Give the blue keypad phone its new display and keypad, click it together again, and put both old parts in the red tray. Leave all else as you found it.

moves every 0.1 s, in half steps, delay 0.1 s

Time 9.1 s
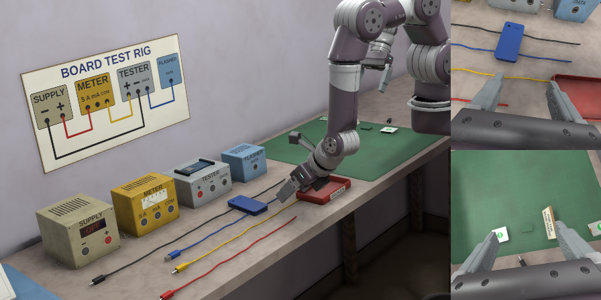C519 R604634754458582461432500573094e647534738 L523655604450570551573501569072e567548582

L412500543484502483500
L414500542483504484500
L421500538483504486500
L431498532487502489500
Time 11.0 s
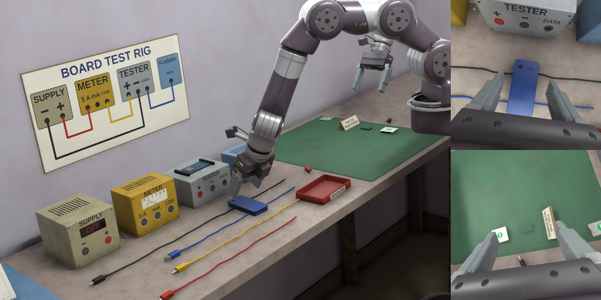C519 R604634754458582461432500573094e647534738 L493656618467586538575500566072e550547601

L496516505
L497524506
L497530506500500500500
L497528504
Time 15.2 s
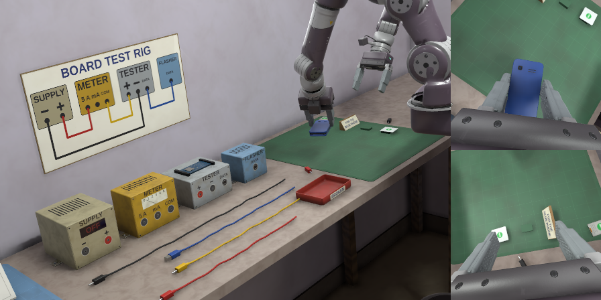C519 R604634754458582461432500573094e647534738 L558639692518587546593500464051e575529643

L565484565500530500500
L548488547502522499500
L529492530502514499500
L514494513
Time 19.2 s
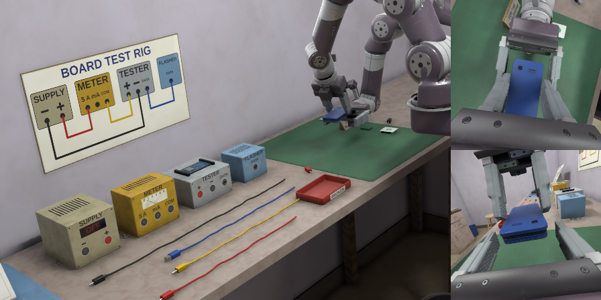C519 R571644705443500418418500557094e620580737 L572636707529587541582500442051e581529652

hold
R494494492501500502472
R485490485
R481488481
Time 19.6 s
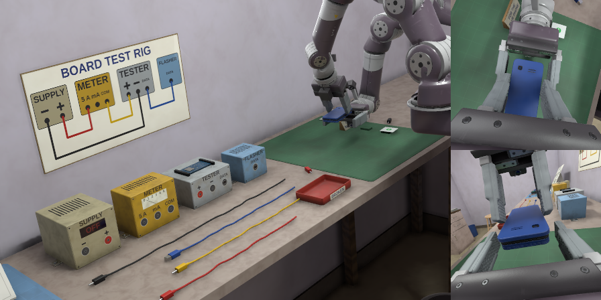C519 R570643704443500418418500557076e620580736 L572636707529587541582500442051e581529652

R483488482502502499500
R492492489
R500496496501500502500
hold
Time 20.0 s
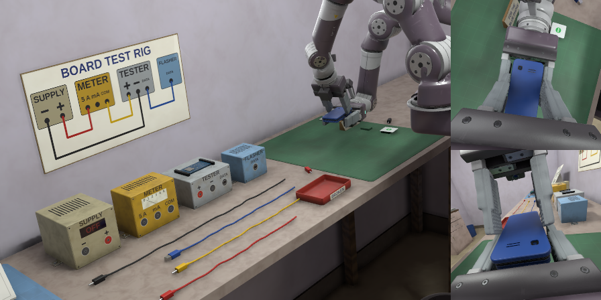C519 R567642701442501419419500558066e617577734 L572636707529587541582500442051e581529652

hold
hold
R501498497500500500460
R501498497500500500460
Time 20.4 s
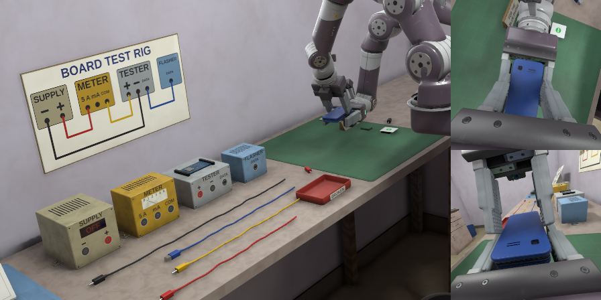C519 R567642701442500418418499558063e617578734 L572636707529587541582500442051e581529652

R501498497500500500460
R501498497500500500490
R501498497500500500490
R502498499500500500490
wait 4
L501490497
L501480497
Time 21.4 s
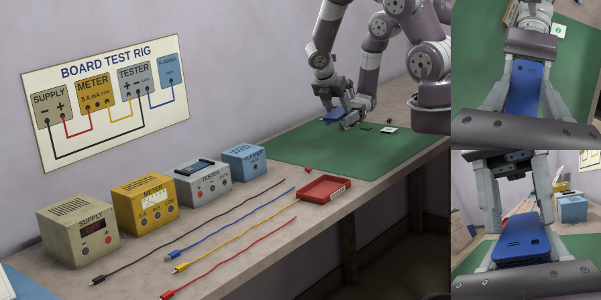C519 R567642701442500418418499558053e617578734 L572636707529587541582500442051e581529652

L501470497
L501464497
L502472499
R499498498 L502476499
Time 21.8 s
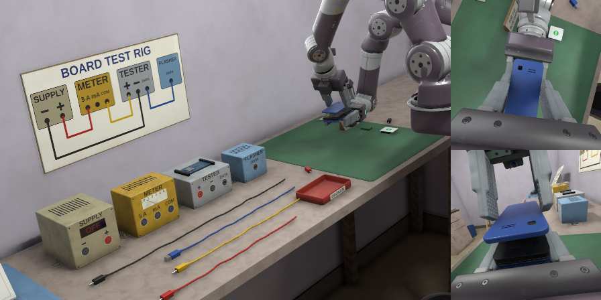C519 R567642701442500418418499558053e617578734 L572631707529587541582500442051e583526650

hold
L502494499
hold
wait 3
L499488498500498500500
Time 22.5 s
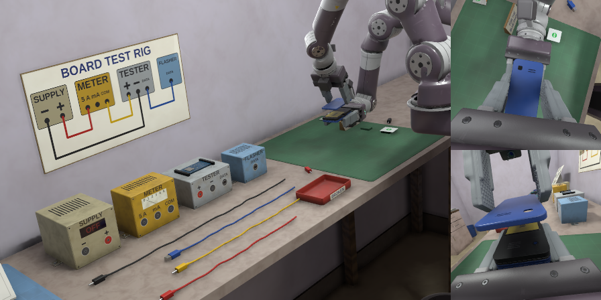C519 R567642701442500418418499558053e617578734 L572628707529587541582500442051e584524649

L493480499
L472480506500490500500
L447486515500482500500
L425500522500474500500
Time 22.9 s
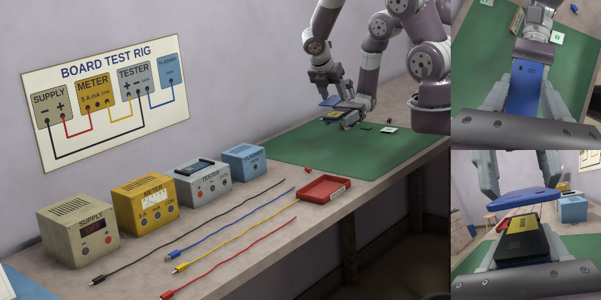C519 R567642701442500418418499558053e617578734 L568625708527587542585499447051e584523648

L416516525501470502500
L422540524501466502500
L432562521501466502500
L441578516501466502500
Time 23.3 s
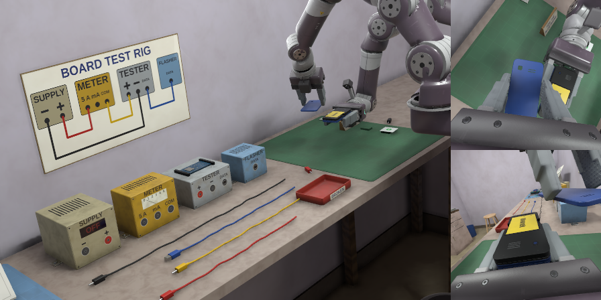C519 R566642701442500418418499558053e617578734 L554629713519587546593499463051e577529651

L444586514501466502500
L448588512501466502500
L454584511502468504500
L467576506502478504500
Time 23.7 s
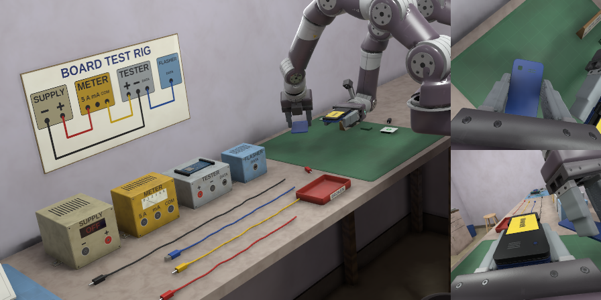C519 R566642701442500418418499558053e617578734 L540649717507587549599499489051e569543657

L481566503501488502500
L493554499
L501546497
L504534498
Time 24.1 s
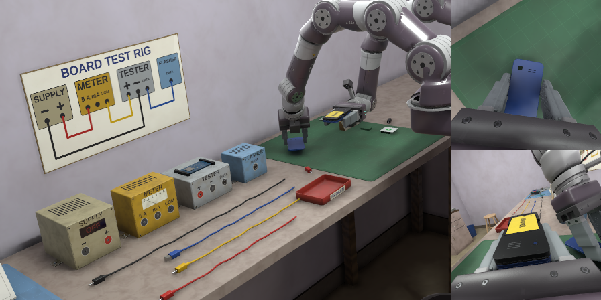C519 R566642701442500418418499558053e617578734 L537661717502587550600500496051e565555660

L502522499
L502510499
hold
hold
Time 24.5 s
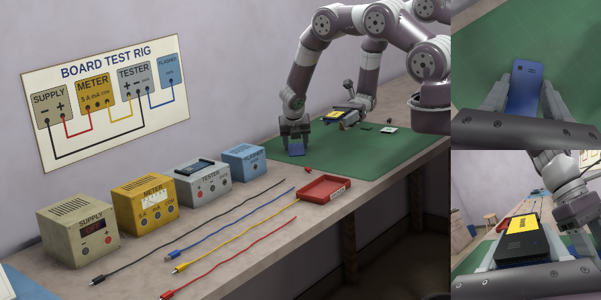C519 R567642701442500418418499558053e617578734 L537666718502586550600500496051e564559660

L501504497500500500517
hold
hold
hold
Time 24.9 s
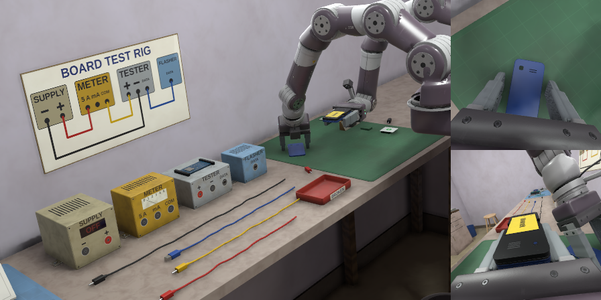C519 R567642701442500418418499558053e617578734 L536666717502586550600500497068e564559660

L506500499
L506490499
L506472499
L504440498501504502500
L509414495501508502500
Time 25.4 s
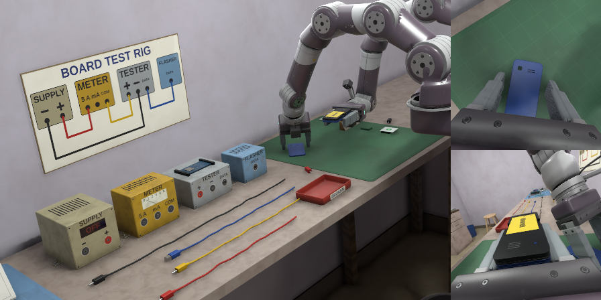C519 R566642701442500418418499558053e617578734 L537664718502586550600500497068e565557660

L515394494498516501500
L521386493497524499497
R502498499 L531392490497530499500
L540402485497534499500
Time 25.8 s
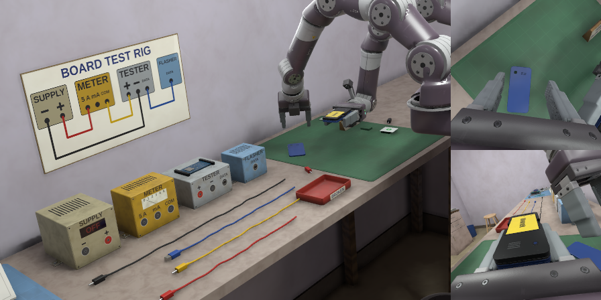C519 R567642701442500418418499558053e617578734 L539647717505586550599501489068e569541656

L559424480497536499500
L578448476497534499500
L598472470497534499500
L609490466497534499500
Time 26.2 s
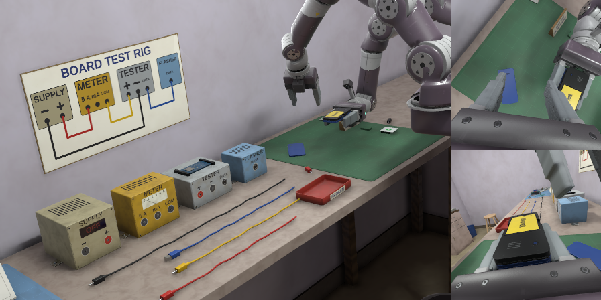C519 R567642701442500418418499558053e617578734 L550628713517587546593501463065e576529651

L601504468497530499500
L583516473497524499500
L551528484497516499500
L521538493
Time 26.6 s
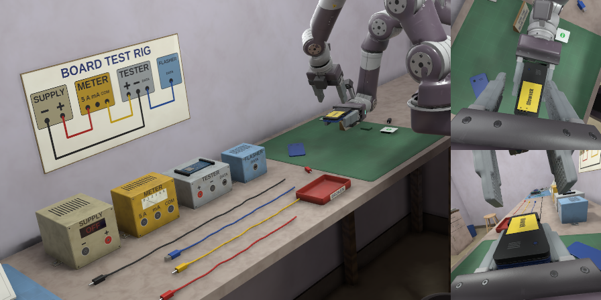C519 R567642701442500418418499558053e617578734 L568627708525588541585501447065e584524650

L504536498
L501528497
L501514497
hold
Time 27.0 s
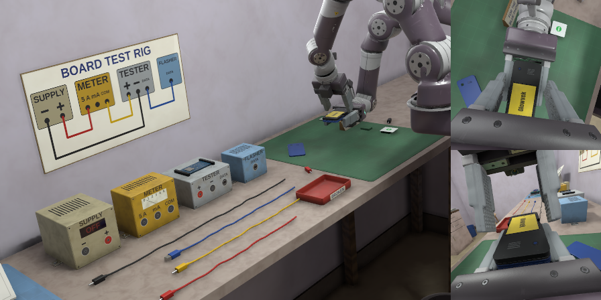C519 R566642701442500418418499558053e617578734 L572635707527588538582499443065e582528653

hold
L501498497500500500460
L501498497500500500460
L502498499500500500460
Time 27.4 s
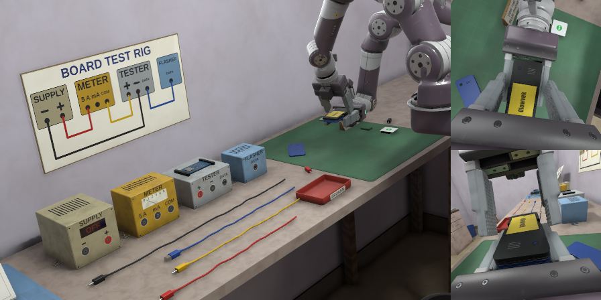C519 R567642701442500418418499558053e617578734 L572636707527588538582500443057e582529653

L502498499500500500490
L502498499500500500490
L501498497502500499490
hold
hold
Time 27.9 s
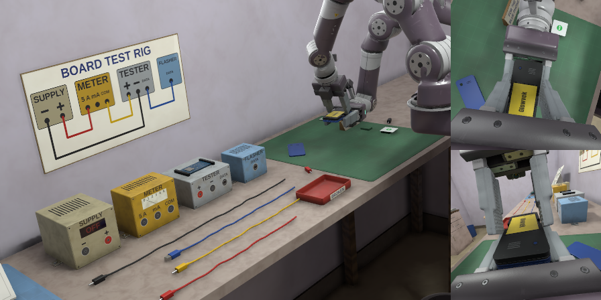C519 R567642701442500418418499558053e617578734 L572636707527588539582500442048e582529653

R502498499500500500500
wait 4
L502490499
L502480499
L504470498
